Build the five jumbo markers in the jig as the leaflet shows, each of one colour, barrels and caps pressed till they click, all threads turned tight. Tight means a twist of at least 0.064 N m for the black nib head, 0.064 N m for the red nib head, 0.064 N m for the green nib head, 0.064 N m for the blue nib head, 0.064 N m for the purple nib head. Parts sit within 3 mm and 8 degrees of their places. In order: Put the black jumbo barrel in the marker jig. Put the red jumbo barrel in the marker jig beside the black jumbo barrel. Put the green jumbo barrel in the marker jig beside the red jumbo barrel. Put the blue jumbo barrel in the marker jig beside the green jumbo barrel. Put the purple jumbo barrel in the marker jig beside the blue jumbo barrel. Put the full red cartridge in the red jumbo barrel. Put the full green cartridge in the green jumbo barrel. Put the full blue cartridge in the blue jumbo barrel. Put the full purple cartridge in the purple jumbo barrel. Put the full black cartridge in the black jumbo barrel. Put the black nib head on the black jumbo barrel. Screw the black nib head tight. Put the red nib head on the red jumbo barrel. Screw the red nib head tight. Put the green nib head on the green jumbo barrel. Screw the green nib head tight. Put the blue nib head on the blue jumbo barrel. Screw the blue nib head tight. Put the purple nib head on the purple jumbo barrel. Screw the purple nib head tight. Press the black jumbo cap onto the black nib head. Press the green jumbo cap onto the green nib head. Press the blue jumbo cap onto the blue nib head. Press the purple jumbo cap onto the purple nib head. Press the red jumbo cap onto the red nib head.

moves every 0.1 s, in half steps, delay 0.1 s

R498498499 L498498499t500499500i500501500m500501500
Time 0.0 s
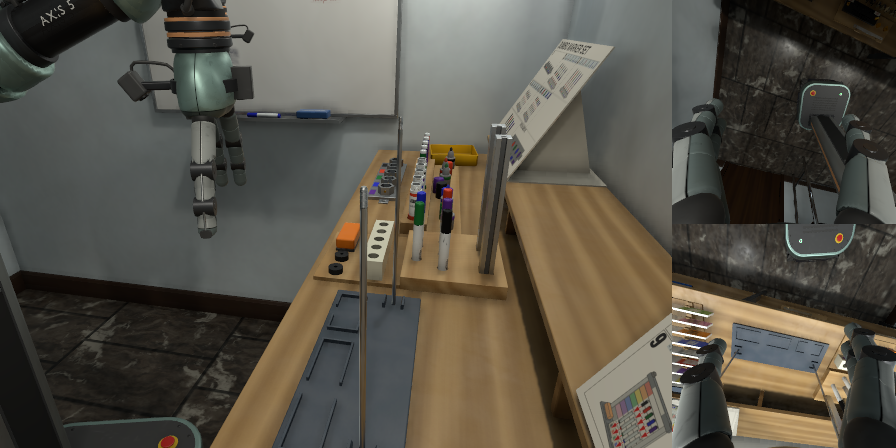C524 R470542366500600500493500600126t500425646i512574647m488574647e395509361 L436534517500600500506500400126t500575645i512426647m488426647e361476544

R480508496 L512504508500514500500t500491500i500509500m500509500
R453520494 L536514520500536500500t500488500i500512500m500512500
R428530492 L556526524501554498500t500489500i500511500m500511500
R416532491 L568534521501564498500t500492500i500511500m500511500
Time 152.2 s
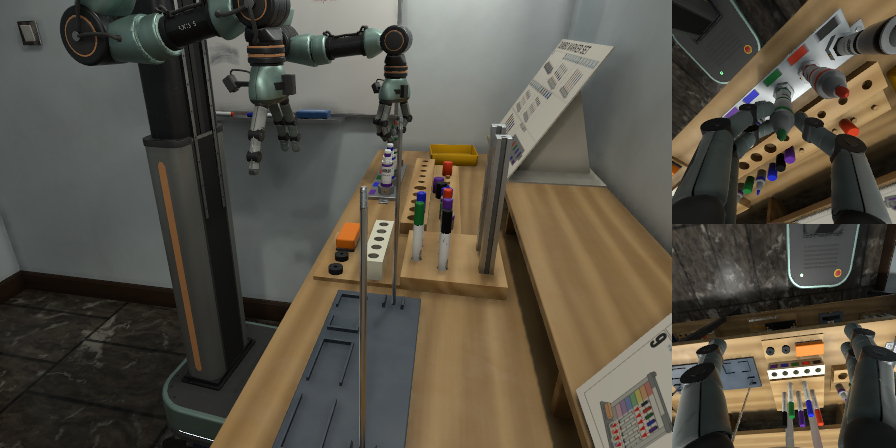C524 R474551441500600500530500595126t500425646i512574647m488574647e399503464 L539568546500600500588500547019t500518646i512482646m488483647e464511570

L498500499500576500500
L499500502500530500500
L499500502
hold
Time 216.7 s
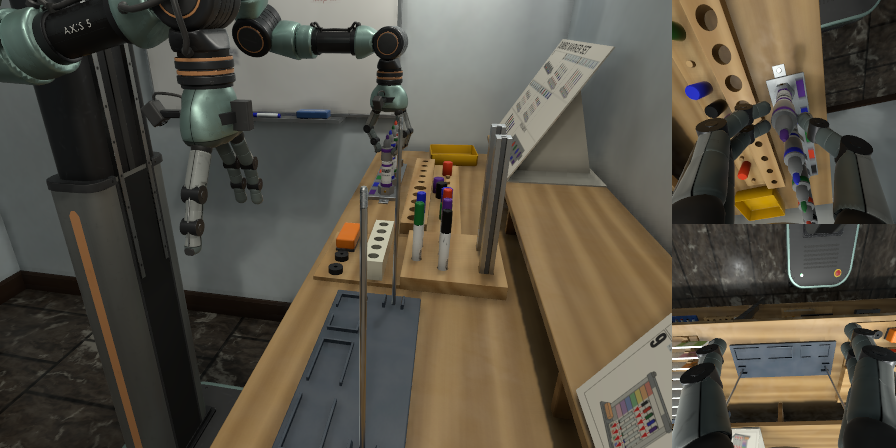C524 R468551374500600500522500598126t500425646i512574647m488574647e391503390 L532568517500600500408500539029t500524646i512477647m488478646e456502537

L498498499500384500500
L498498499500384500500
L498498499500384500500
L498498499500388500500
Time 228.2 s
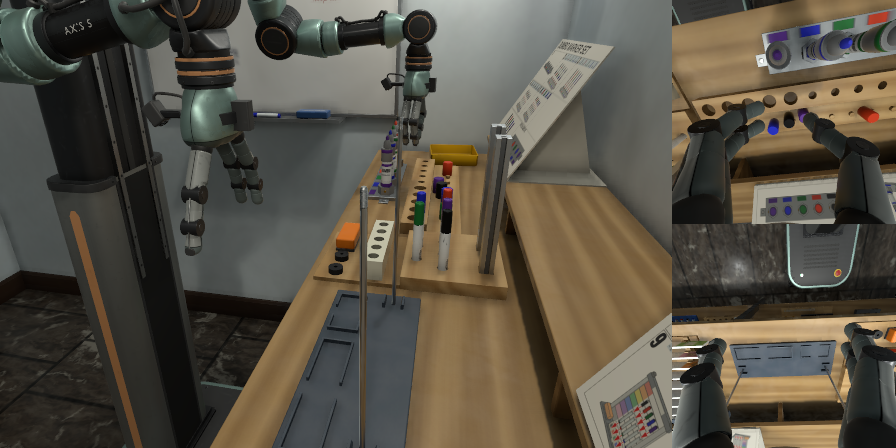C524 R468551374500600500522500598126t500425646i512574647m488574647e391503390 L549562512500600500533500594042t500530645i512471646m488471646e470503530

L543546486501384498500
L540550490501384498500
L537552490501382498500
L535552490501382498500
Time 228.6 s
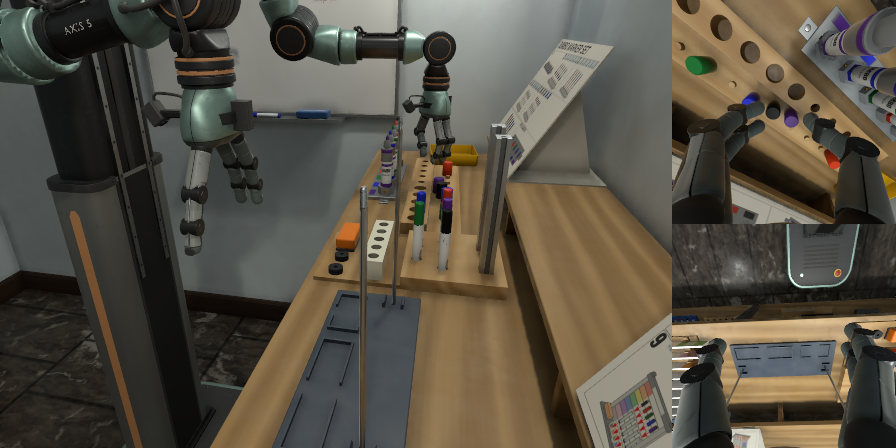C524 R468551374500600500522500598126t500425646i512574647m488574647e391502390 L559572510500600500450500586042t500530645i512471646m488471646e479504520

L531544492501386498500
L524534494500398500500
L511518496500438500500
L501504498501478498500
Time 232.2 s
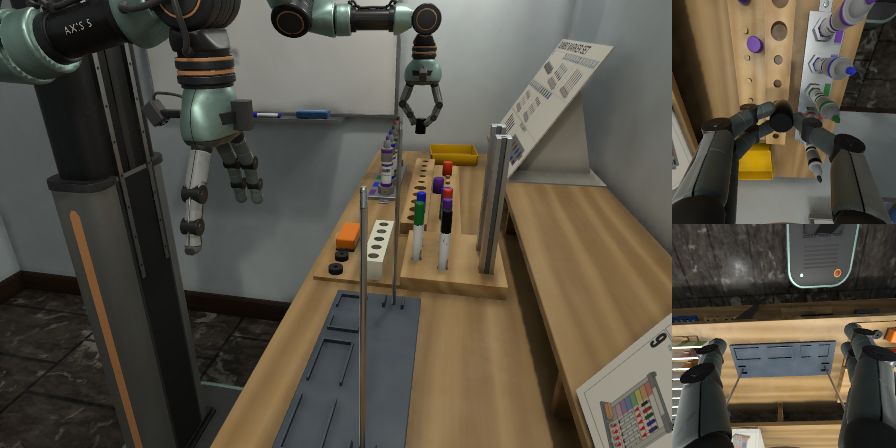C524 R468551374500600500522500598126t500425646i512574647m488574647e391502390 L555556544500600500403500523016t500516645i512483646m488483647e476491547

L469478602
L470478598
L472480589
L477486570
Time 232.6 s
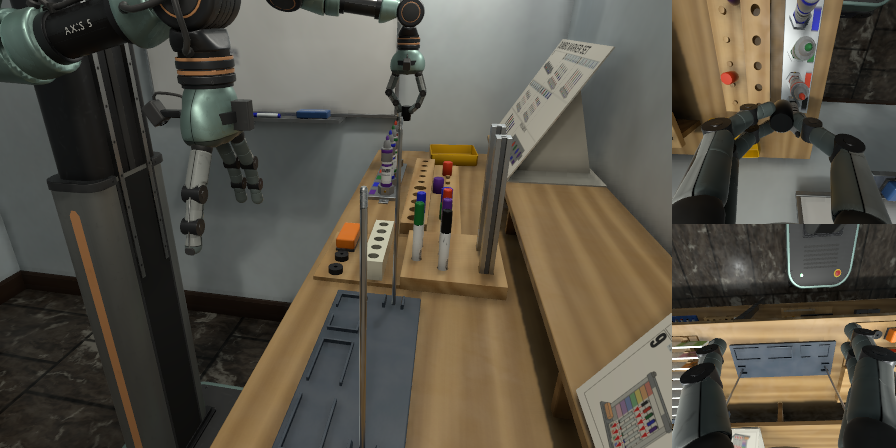C524 R468551374500600500522500598126t500425646i512574647m488574647e391503390 L548552565500600500403500523016t500517645i512483646m488483646e471477563

L482492555
L489498532
hold
hold
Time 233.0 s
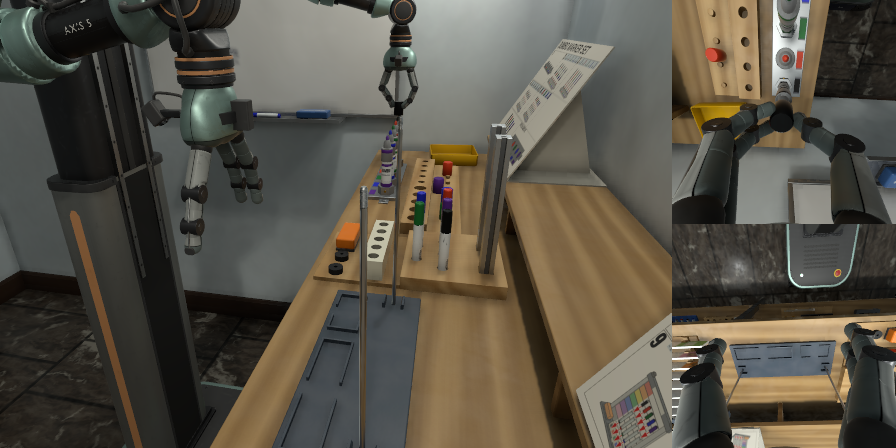C524 R468551374500600500522500598126t500425646i512574647m488574647e391503390 L545551576500600500403500523016t500517645i512483646m488483646e470469569

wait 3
L497498497
hold
hold
L497498497
L497508500
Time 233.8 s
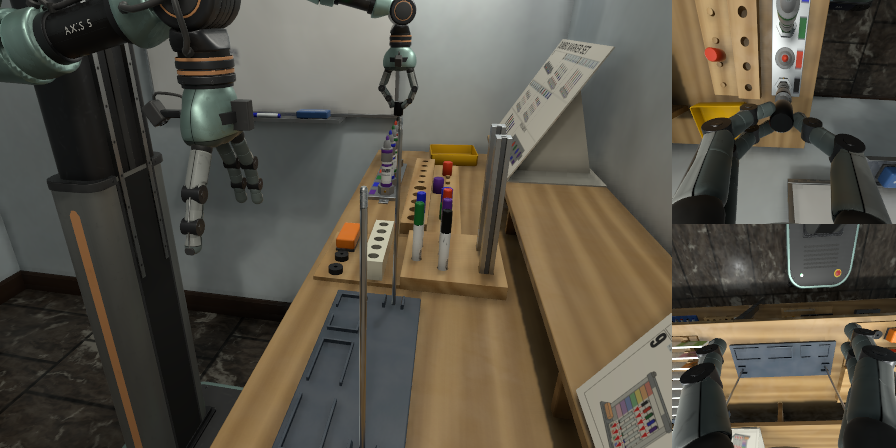C524 R468551374500600500522500598126t500425646i512574647m488574647e391503390 L545551575500600500403500523016t500517645i512483646m488483646e470469569

L497518500
L497526497
L497528497
L498528499
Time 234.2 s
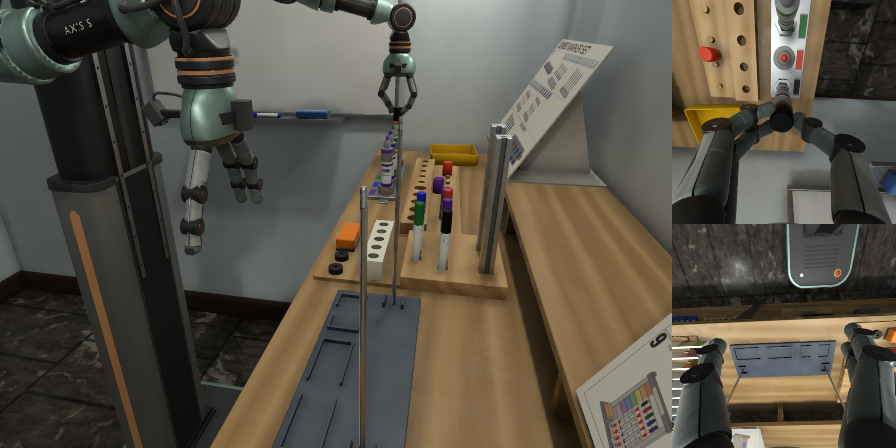C524 R468551374500600500522500598126t500425646i512574647m488574647e391503390 L545556575500600500403500523016t500517645i512483646m488483646e470472567

L497526497
L497520497
L497516497i500508497m500508497
L496516499t500489496i500509497m500509497
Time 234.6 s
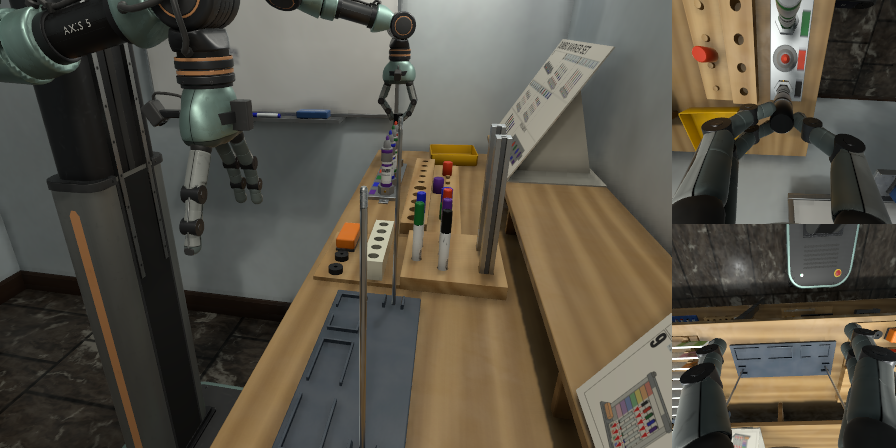C524 R468551374500600500522500598126t500425646i512574647m488574647e391502390 L545560575500600500403500523016t500516645i512483646m488483646e471476564

Lt500487495i500510497m500510497
Lm500511497
L497514500
Lt500490497i500508498m500508498
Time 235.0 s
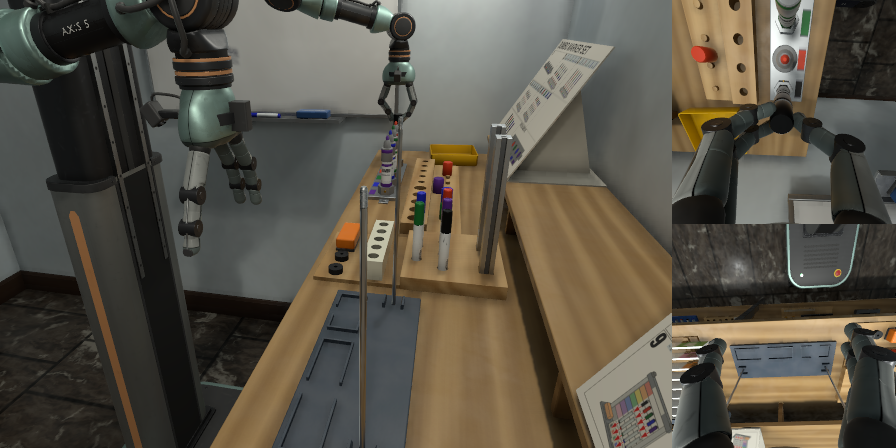C524 R468551374500600500522500598126t500425646i512574647m488574647e391502390 L545560575501600500403500523015t500516645i512483646m488484646e471477563

L496506499t500497499i500503499m500503499
L496502499t500501500i500499500m500499500
L497500500t500502500i500498500m500498500
L497494500t500503500i500497500m500497500
L497468500t500504500i500496500m500496500
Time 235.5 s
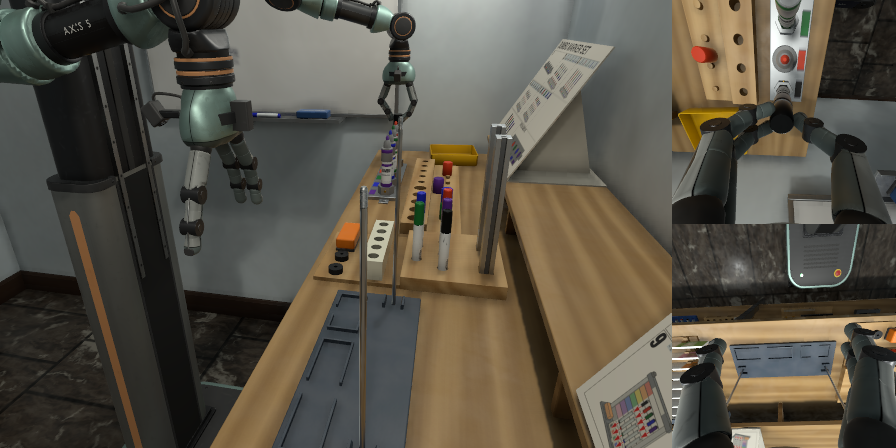C524 R468551374500600500522500598126t500425646i512574647m488574647e391503390 L545560575500600500403500523019t500518645i512482646m488482646e471476564

L499442492t500511500i500489500m500488500
L502448460m500491500
L506470424i500493501m500494501
L510498401m500498501
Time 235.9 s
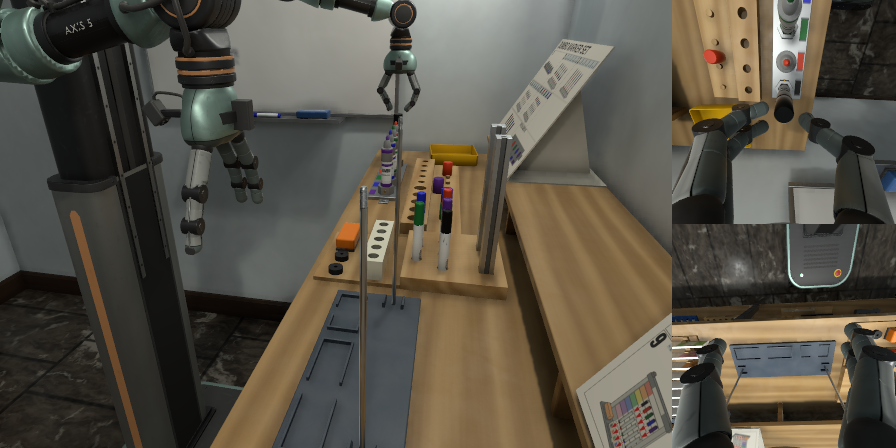C524 R468551374500600500522500598126t500425646i512574647m488574647e391503390 L546552572500600500403500523036t500527645i512473646m488473646e469470568

L514518391
L516526391
L514526394
L512528393
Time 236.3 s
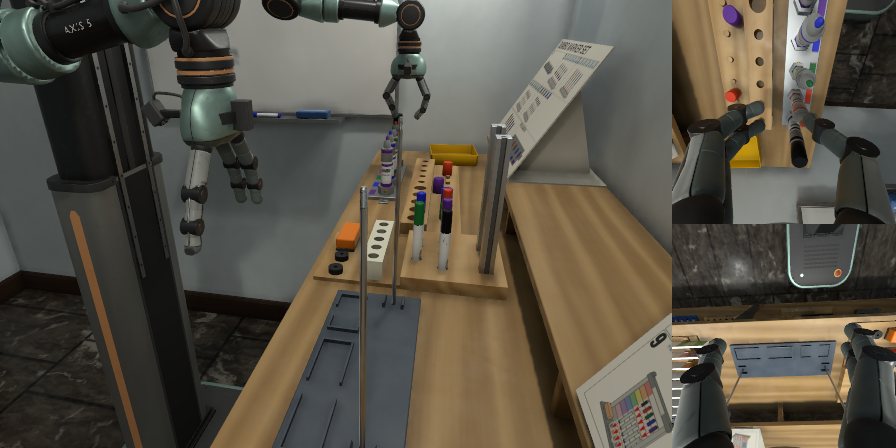C524 R468551374500600500522500598126t500425646i512574647m488574647e391503390 L549555550500600500403500523042t500530645i512471647m488471647e471483558

L512528393
L512526393
L513526395
L514526391
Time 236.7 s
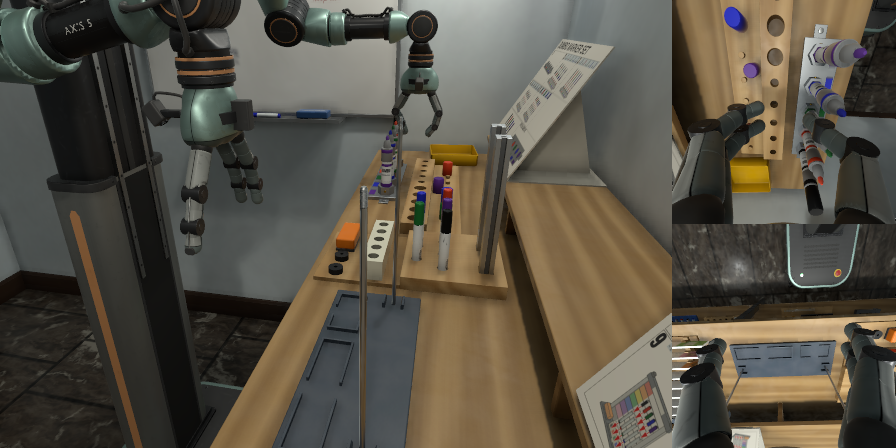C524 R468551374500600500522500598126t500425646i512574647m488574647e391503390 L552561528500600500403500523042t500530645i512471647m488471647e473498539

L514526394
L513528395
L511528394
L512528393
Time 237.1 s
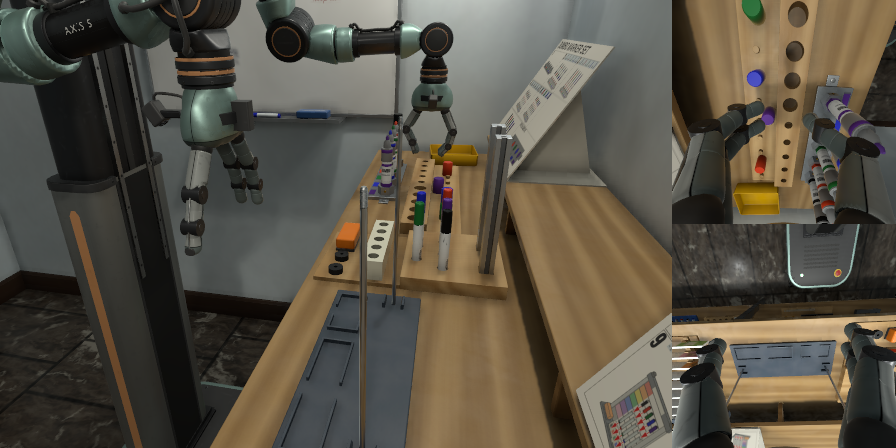C524 R468551374500600500522500598126t500425646i512574647m488574647e391503390 L556567505500600500403500523042t500530645i512471647m488471647e477505517

L513526398
L509532408
L509538421
L506540447
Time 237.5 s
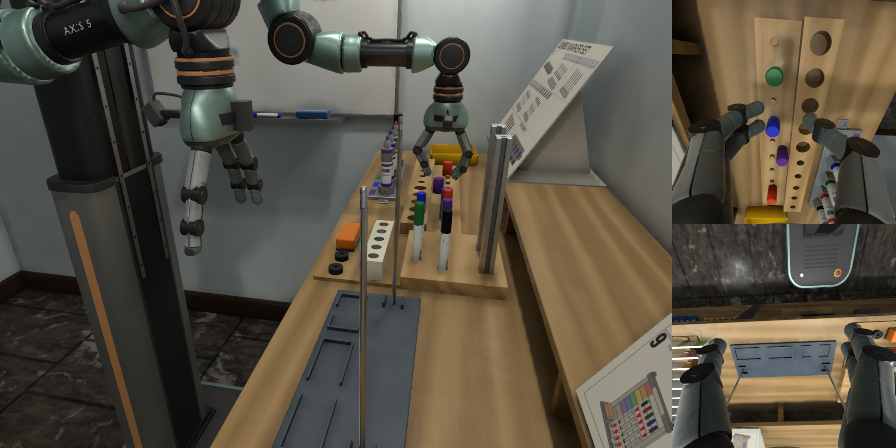C524 R468551374500600500522500598126t500425646i512574647m488574647e391502390 L559574483500600500403500523042t500530645i512471647m488471647e481505498

L502536473
L498522490
L498506499
hold
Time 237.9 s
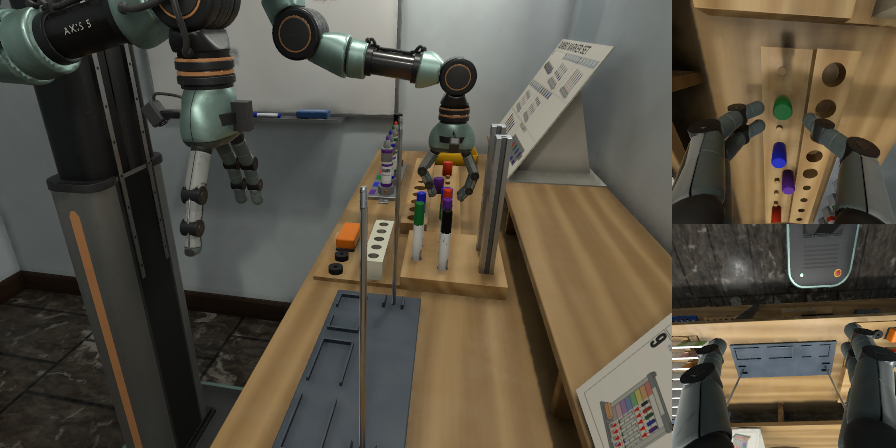C524 R468551374500600500522500598126t500425646i512574647m488574647e391502390 L560582475500600500403500523042t500530645i512471647m488471647e485504492

hold
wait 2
L499498502
L499498504
hold
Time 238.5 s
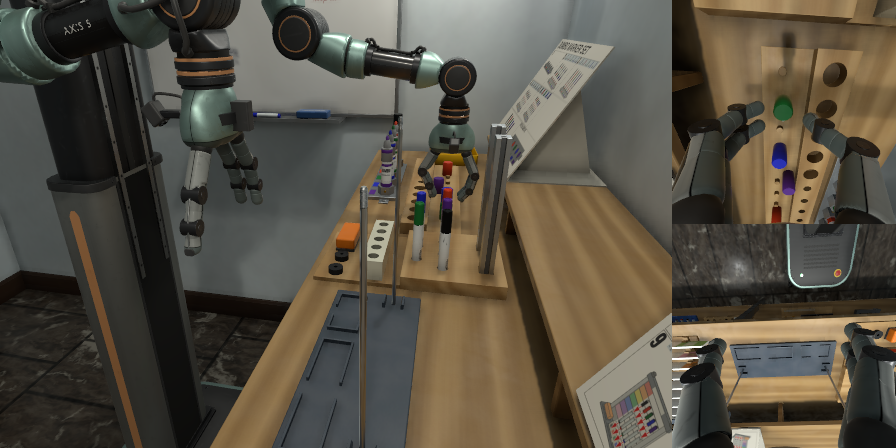C524 R468551374500600500522500598126t500425646i512574647m488574647e391502390 L560582475500600500403500523042t500530645i512471647m488471647e485504492

hold
hold
L497518500t500496501i500506500m500505500
L497536500
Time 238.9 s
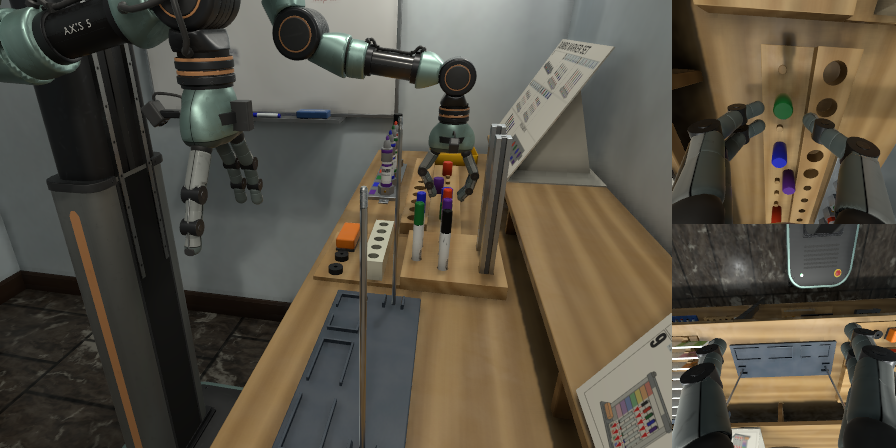C524 R468551374500600500522500598126t500425646i512574647m488574647e391502390 L560582475500600500403500523042t500530645i512471647m488471647e485504493

L497532500t500495500m500505500
L499520502t500494500i500506500m500505500
L497510500t500494500i500506500m500505500
Lt500495500i500506500m500505500
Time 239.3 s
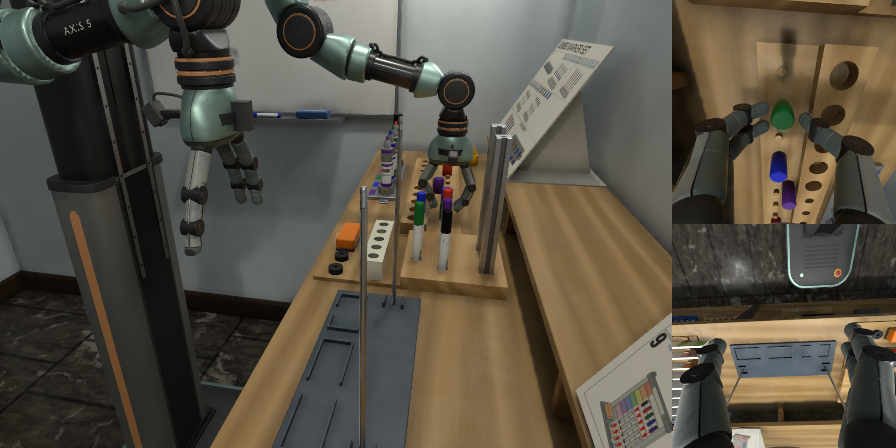C524 R468551374500600500522500598126t500425646i512574647m488574647e391502390 L560589475500600500403500523031t500524646i512477647m488477647e487503492

Lt500494500i500506500m500505500
Lt500494500i500506500m500505500
Lt500499500i500506500m500506500
Lt500496498i500503498m500503498
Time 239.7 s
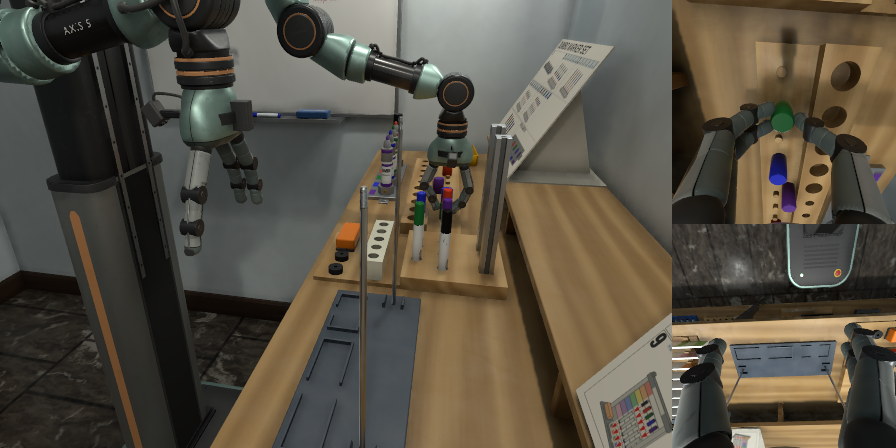C524 R468551374500600500522500598126t500425646i512574647m488574647e391502390 L560589475500600500403500523020t500519646i512483647m488481647e487503492

L499500502t500490496i500507497m500507497
Lt500484493i500510495m500510495
Lt500484493i500511496m500511496
Li500511496m500512496
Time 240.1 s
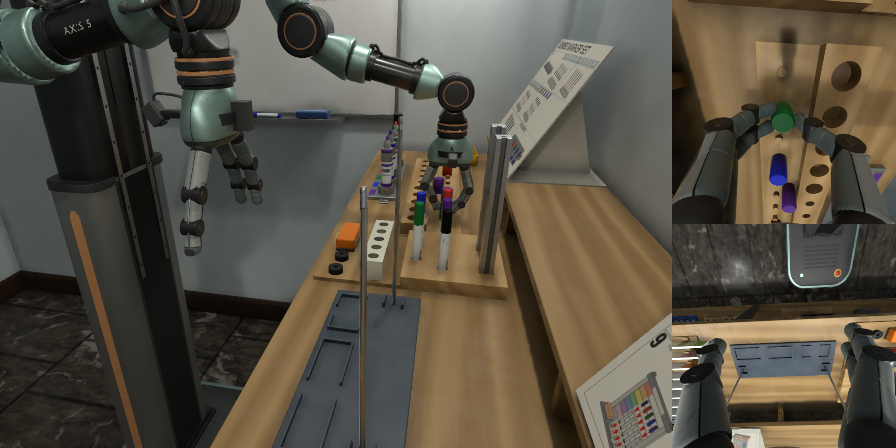C524 R468551374500600500522500598126t500425646i512574647m488574647e391502390 L560589475500600500403500523017t500518645i512484646m488482646e487502492

L499494502
L497472503
L495448512
L486442541
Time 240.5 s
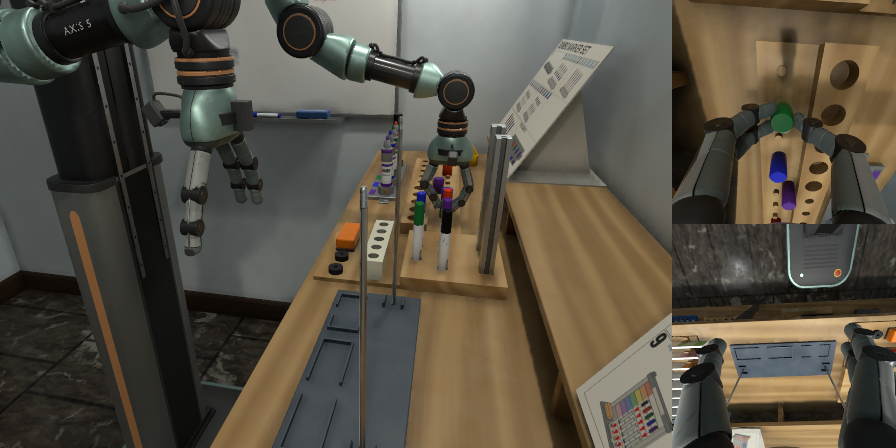C524 R468551374500600500522500598126t500425646i512574647m488574647e391502390 L560587476500600500403500523016t500517645i512484646m488483646e486503493

L477448570
L472454589
L472454595
L471456593
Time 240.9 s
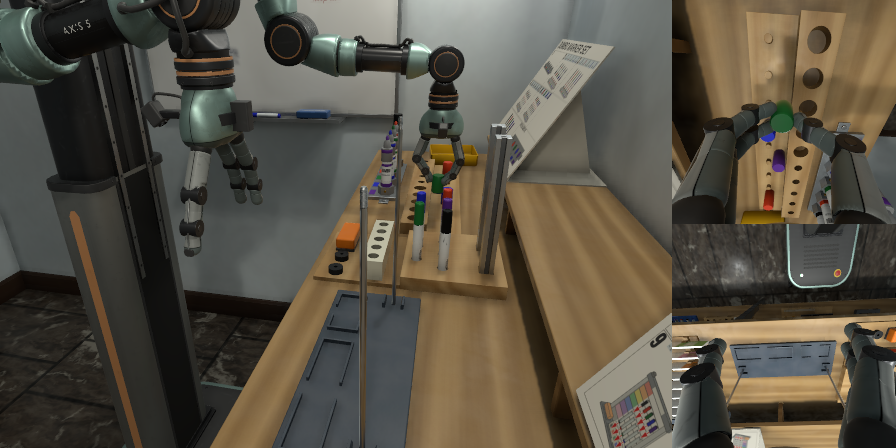C524 R468551374500600500522500598126t500425646i512574647m488574647e391502390 L556576488501600500403501523016t500517645i512484646m488483646e478507503

L471456593
L472456589
L473454590
L471454590
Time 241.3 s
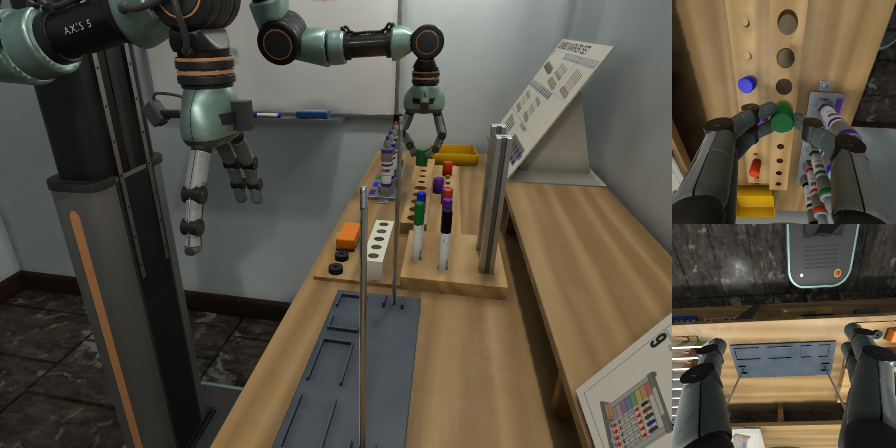C524 R468551374500600500522500598126t500425646i512574647m488574647e391503390 L550566508501600500403501523016t500517645i512484646m488483646e472505523

L471454593
L471456590
L472456592
L476462582
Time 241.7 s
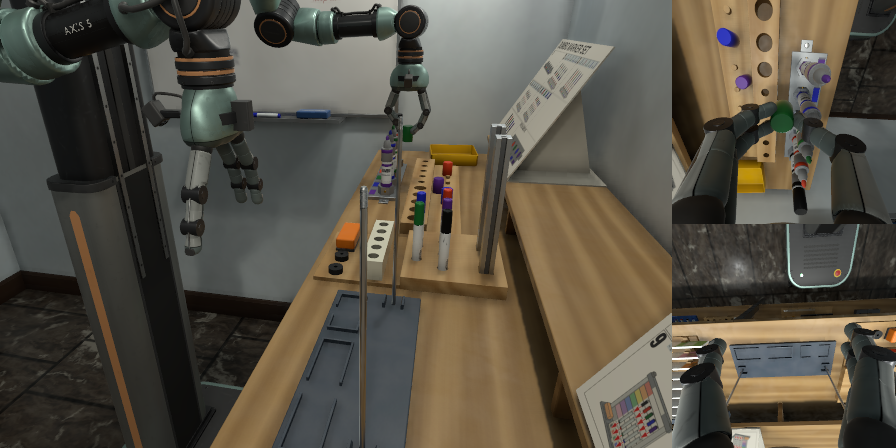C524 R468551374500600500522500598126t500425646i512574647m488574647e391503390 L544557528500600500403500523016t500517645i512484646m488483646e467494547

L476468572
L480482554
L486494541
L493500520
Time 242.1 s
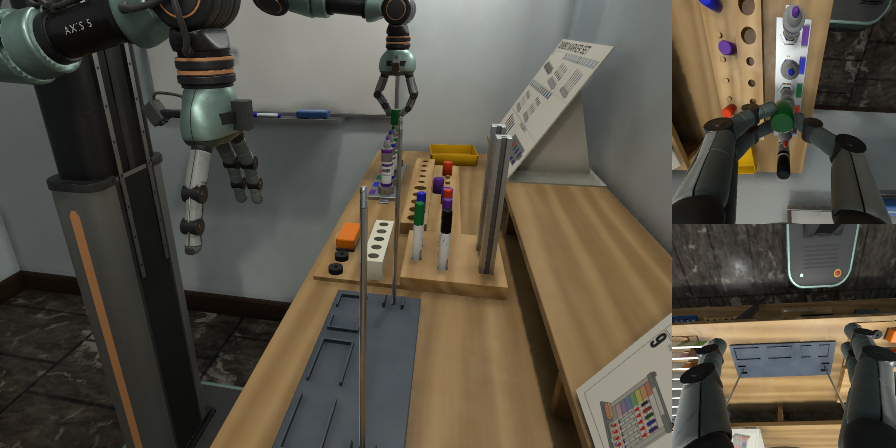C524 R468551374500600500522500598126t500425646i512574647m488574647e391503390 L539551544500600500403500523016t500517645i512484646m488483646e464477565

hold
L498498499
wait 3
L497498497
L495498496
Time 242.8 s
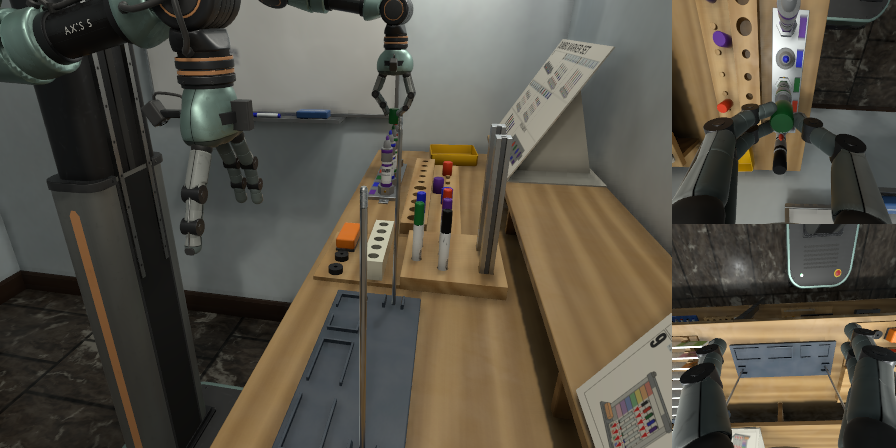C524 R468551374500600500522500598126t500425646i512574647m488574647e391503390 L539551546500600500403500523016t500517645i512484646m488483646e464474567

hold
hold
hold
L500508500
L500520500
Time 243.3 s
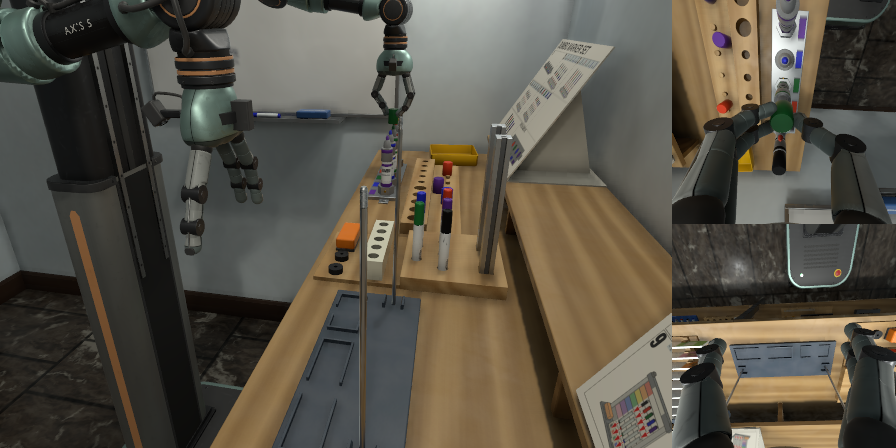C524 R468551374500600500522500598126t500425646i512574647m488574647e391503390 L538551546500600500403500523016t500517645i512484646m488483646e464474567

L500526497
L497528497
L497528497
L497526497
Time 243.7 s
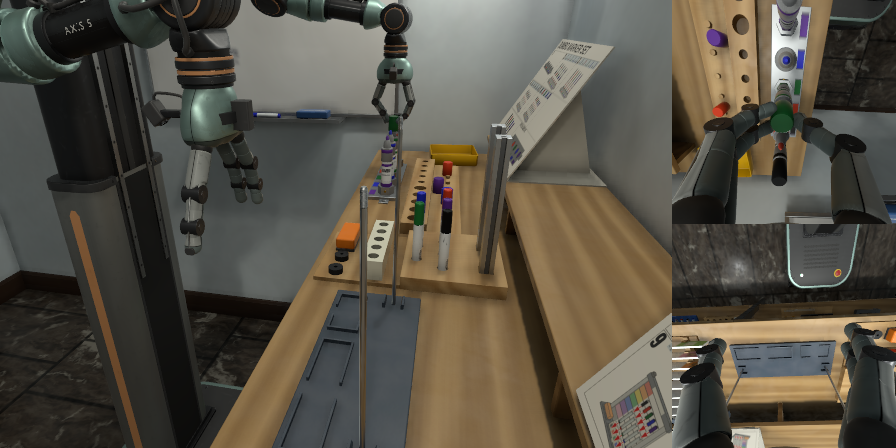C524 R468551374500600500522500598126t500425646i512574647m488574647e391503390 L539557546500600500403500523016t500517645i512484646m488483646e463480563

L497522497
L497516497
L497516500
hold
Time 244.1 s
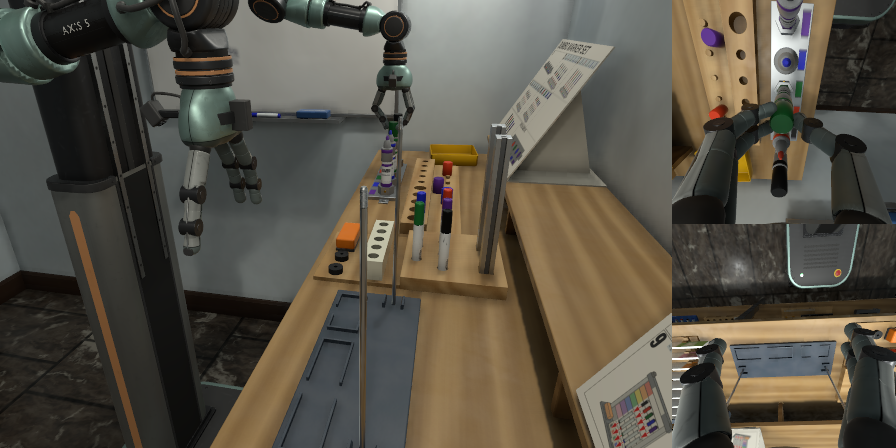C524 R468551374500600500522500598126t500425646i512574647m488574647e391502390 L539560546501600500403501523016t500517644i512484646m488483646e463483560

hold
L497508500t500490496i500508497m500509497
L497502500t500496499i500503499m500503499
L497502500t500501500i500499500m500499500
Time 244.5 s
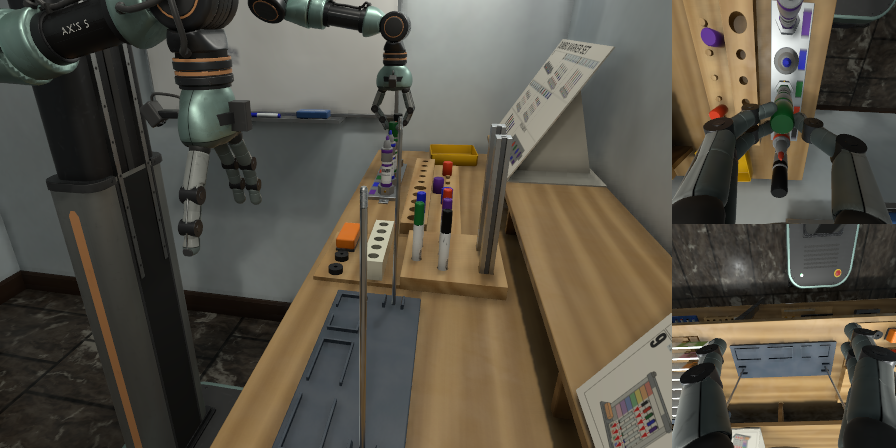C524 R468551374500600500522500598126t500425646i512574647m488574647e391502390 L539560546501600500403501523016t500517644i512485646m488483646e463483560

L497496500t500502500i500498500m500498500
L497472500t500503500i500497500m500497500
L500452494t500504500i500496500m500496500
L513456472t500510500i500488500m500490500
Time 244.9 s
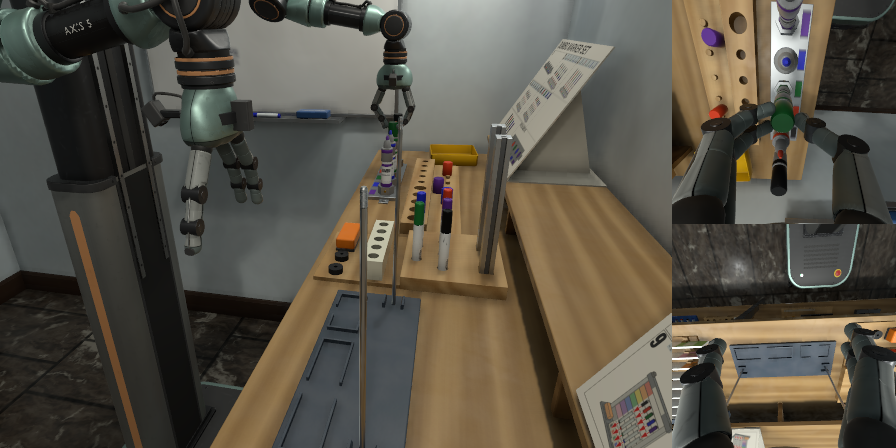C524 R468551374500600500522500598126t500425646i512574647m488574647e391503390 L539558546500600500403500523022t500520645i512482646m488481646e463481562

L527480447m500492500
L535510430i500492500
L539534423
L542546420
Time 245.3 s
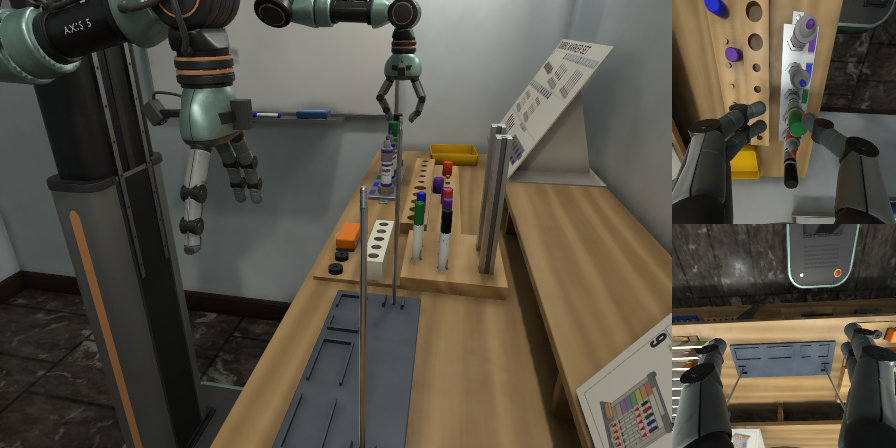C524 R468551374500600500522500598126t500425646i512574647m488574647e391503390 L544554537500600500403500523040t500529645i512472646m488472646e467488555

L542548420t500500501m500499501
L542548420
L540546421
L539546423
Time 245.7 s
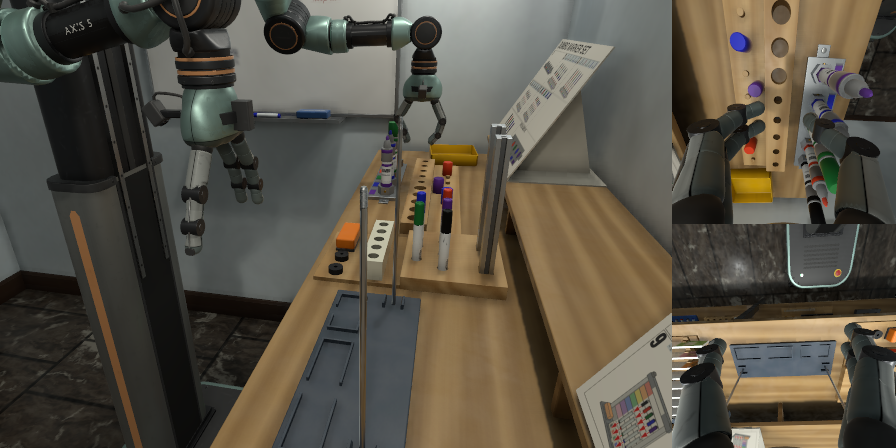C524 R468551374500600500522500598126t500425646i512574647m488574647e391503390 L553565520499600500403500523042t500530646i512471646m488471647e475501531

L539548423
L534544432
L528540442
L519534461
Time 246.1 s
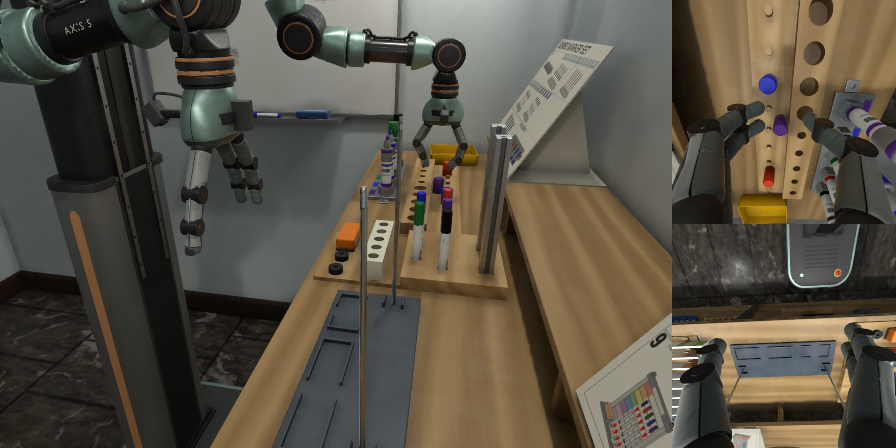C524 R468551374500600500522500598126t500425646i512574647m488574647e391502390 L562575504499600500403500523042t500530646i512471646m488471647e485503513

L511530475
L503516490
L500504497
hold
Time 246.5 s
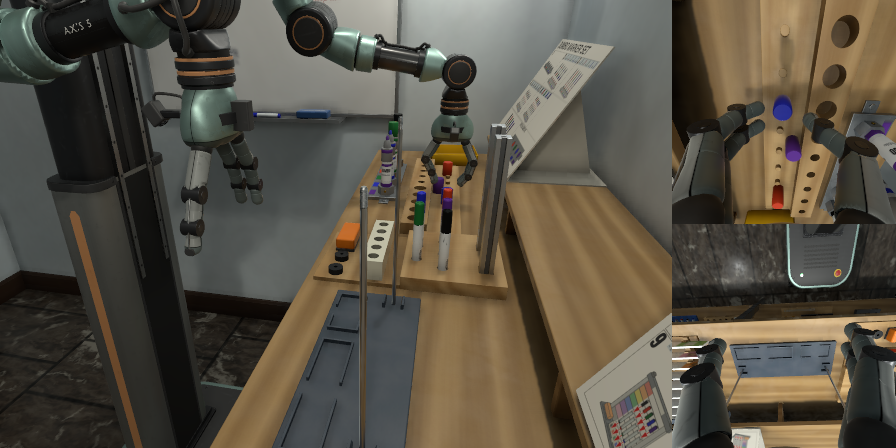C524 R468551374500600500522500598126t500425646i512574647m488574647e391502390 L566582498500600500403500523042t500530646i512471646m488471647e489502506

hold
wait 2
L500498503
hold
hold
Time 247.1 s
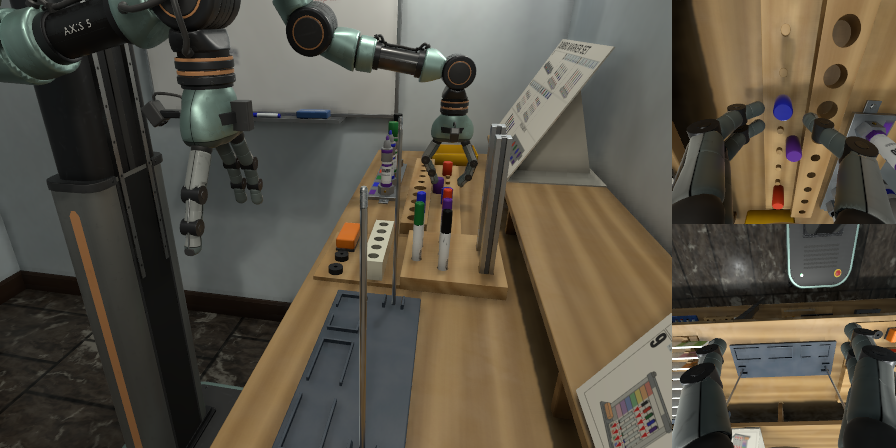C524 R468551374500600500522500598126t500425646i512574647m488574647e391502390 L566582498500600500403500523042t500530646i512471646m488471647e490501506

hold
L497516500t500494500i500504501m500506500
L496534502
L494534500t500494499i500504500m500506499
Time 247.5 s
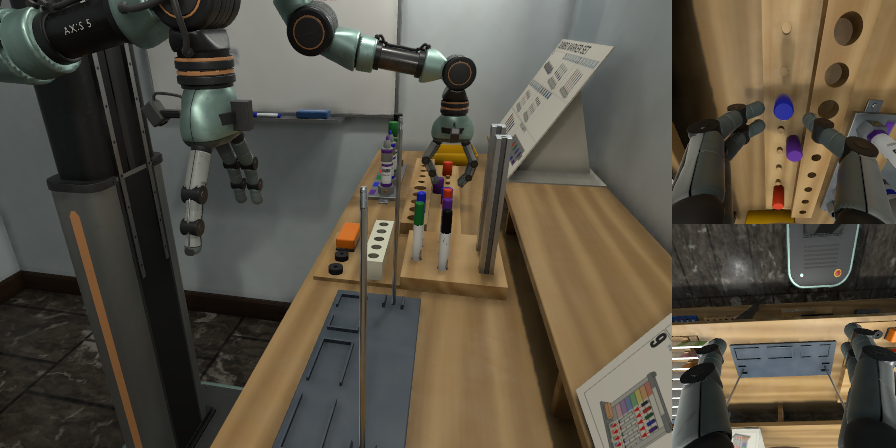C524 R468551374500600500522500598126t500425646i512574647m488574647e391502390 L566583498500600500403500523040t500529646i512471646m488472647e490501506

L497520500t500494500i500506500m500506500
L497510500t500494500i500506500m500506500
hold
Lt500495500i500506500m500506500
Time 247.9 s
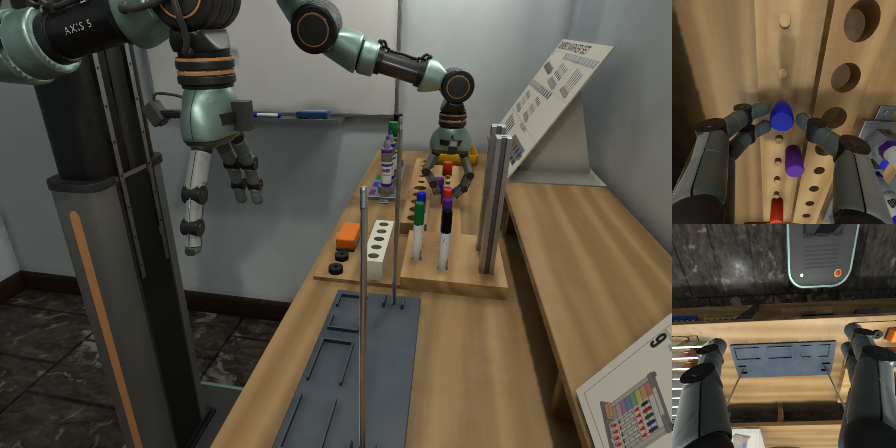C524 R468551374500600500522500598126t500425646i512574647m488574647e391502390 L566589498500600500403500523025t500521646i512478647m488479647e492500505

Lt500497500i500506500m500506500
Lt500500499i500506500m500501500
Lt500496498i500502499m500503498
Lt500489496i500505497m500507497
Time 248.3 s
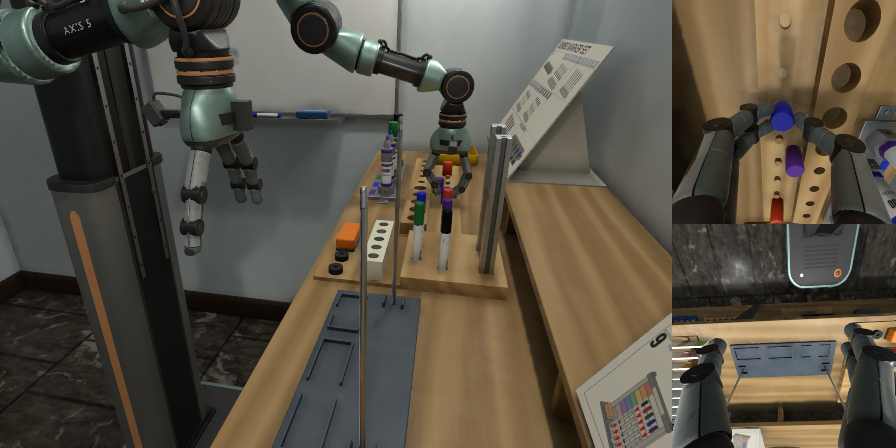C524 R468551374500600500522500598126t500425646i512574647m488574647e391502390 L566589498500600500403500523020t500519646i512482647m488482648e492500505

Lt500484494i500509496m500511496
Lt500487496i500508497m500509497
Lt500489496
L498494499m500510497
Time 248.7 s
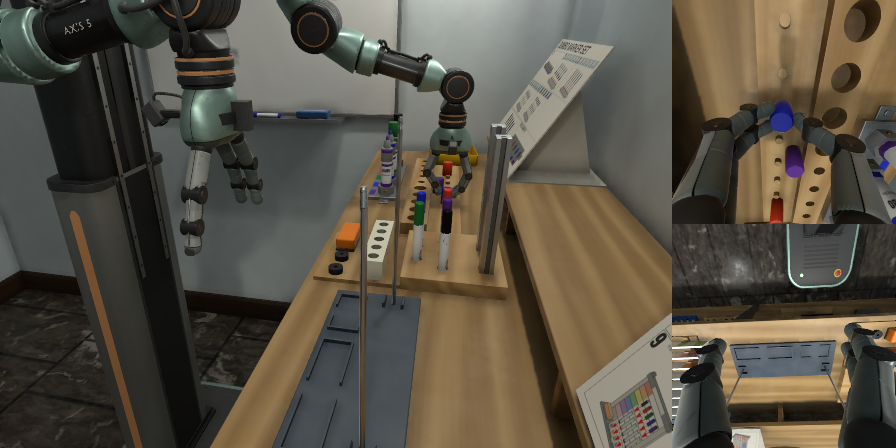C524 R468551374500600500522500598126t500425646i512574647m488574647e391502390 L565589498500600500403500523018t500517645i512483646m488482647e492500505

L499472502
L494448508
L477434527
L463430547t500488495i500509497m500511496
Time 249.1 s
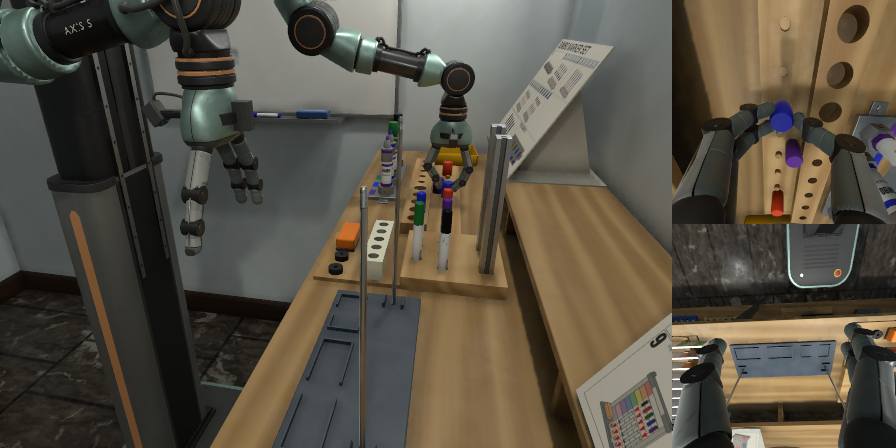C524 R468551374500600500522500598126t500425646i512574647m488574647e391502390 L565584499500600500403500523018t500517645i512483646m488482647e489502507

L454432558t500486495i500510497m500512496
L453434562t500485494i500511496m500513495
L451434564
L451432564
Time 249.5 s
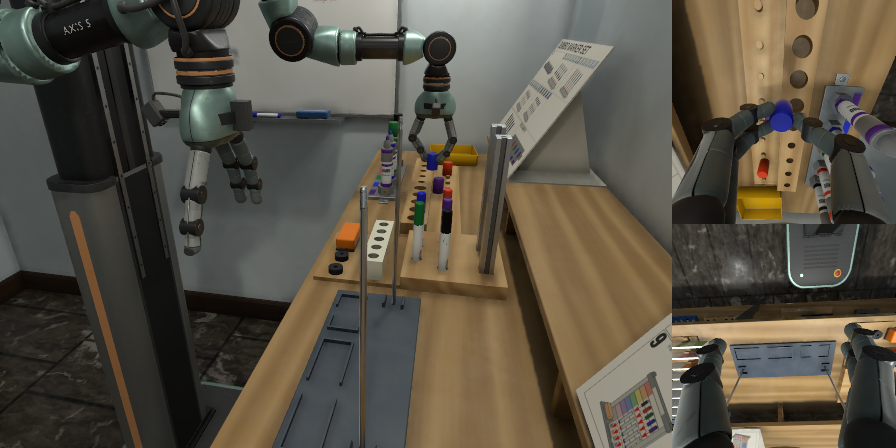C524 R468551374500600500522500598126t500425646i512574647m488574647e391502390 L556569510501600500403501523017t500517645i512483646m488482647e477504521

L453434562
L450434562
L447446557
L447464547
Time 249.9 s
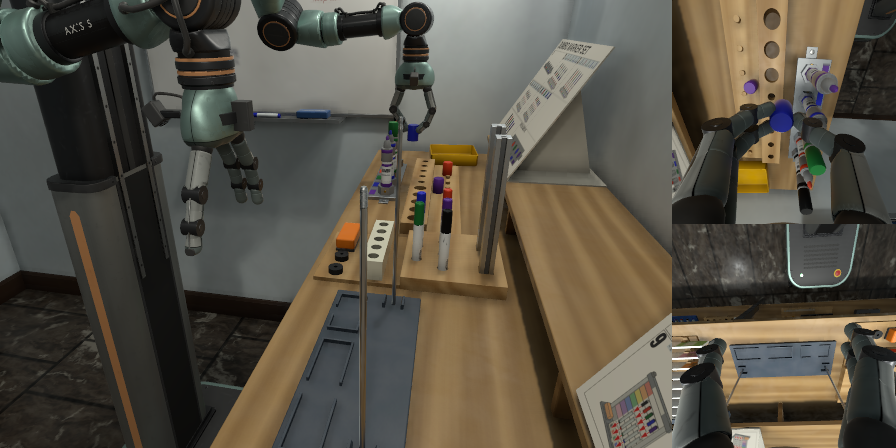C524 R468551374500600500522500598126t500425646i512574647m488574647e391503390 L546555524501600500403501523017t500517645i512483646m488482647e468497543

L453482531
L460496519t500487495i500509497m500511496
L476500506t500490496i500508498m500510497
hold
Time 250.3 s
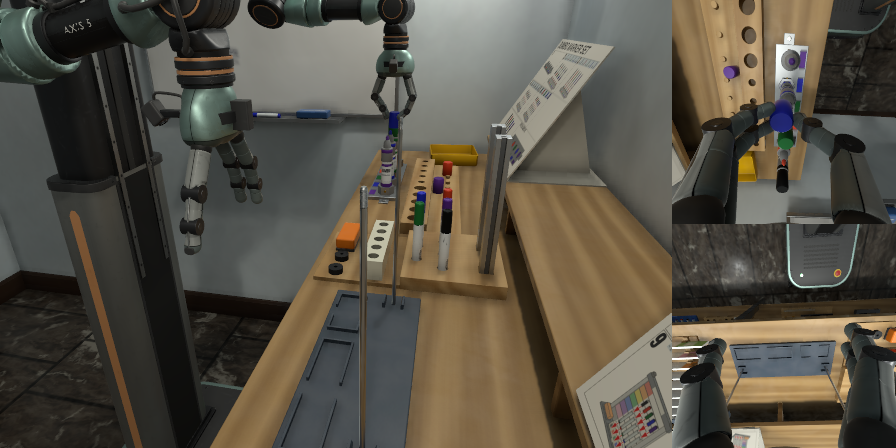C524 R468551374500600500522500598126t500425646i512574647m488574647e391503390 L536550531500600500403500523017t500517645i512483646m488482647e462485559

L498498499
Li500508497
L500502500
L499512502
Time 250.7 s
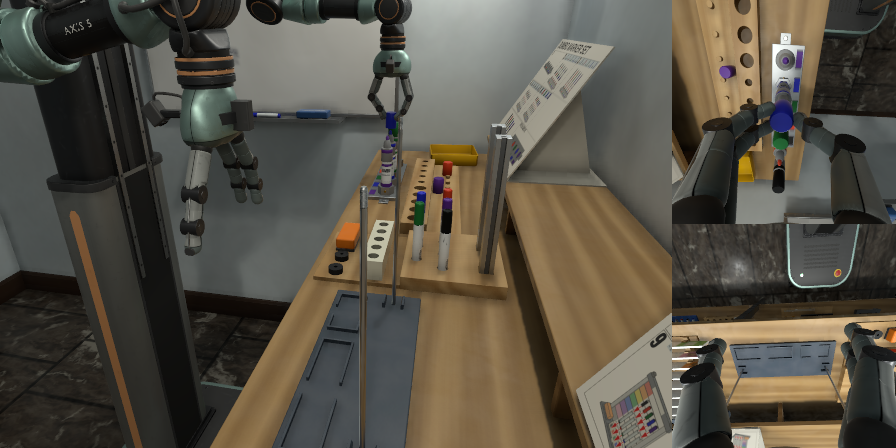C524 R468551374500600500522500598126t500425646i512574647m488574647e391503390 L535551532500600500403500523018t500517645i512483647m488482647e461484560

L497522500
L497528500
L498530499
L498528499
